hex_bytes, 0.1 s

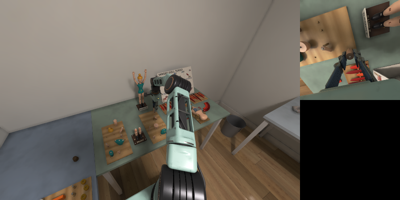R 45 709 726, 1 100 1, -42 0 91, 26. Base. Camera 767, 0 64 77, 100 0 0

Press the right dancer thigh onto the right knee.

7FF8017C2800800800FFF800800800
